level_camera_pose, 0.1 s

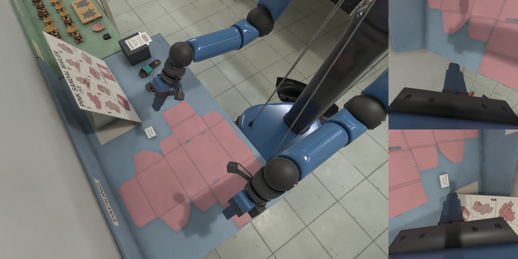R -159 695 431, -47 83 -31, -69 -56 -45, 0. L 81 694 61, -47 83 -31, 69 56 45, 0. Base. Camera 1657, -3 90 43, 100 3 0
R460674358453583469431444455000 L520674265453583469569556545000 B500500500

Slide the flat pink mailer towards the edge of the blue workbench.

R460677358453583469430444455000 L520677265
